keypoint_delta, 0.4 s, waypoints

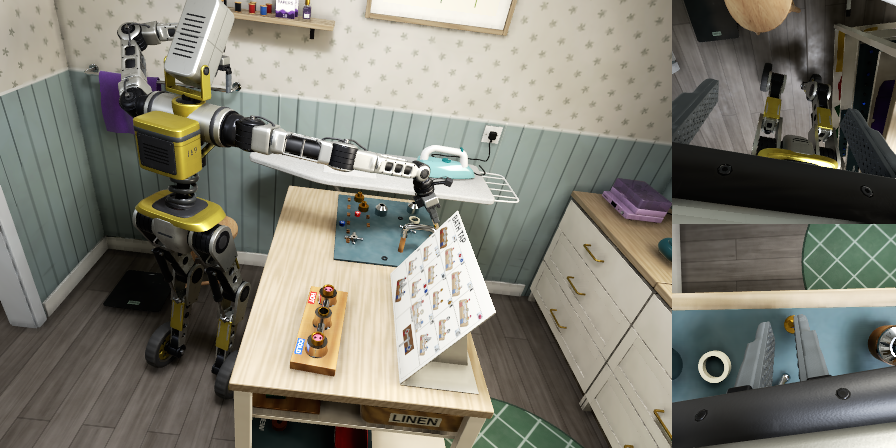R 444 760 1312, 48 87 7, 15 0 -99, 19. L -426 494 1718, 0 100 0, 93 0 -37, 110. Base. Camera 852, 6 53 84, 99 -11 0

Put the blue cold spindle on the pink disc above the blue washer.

R506508517512500461486500461 L500500500 B500500500
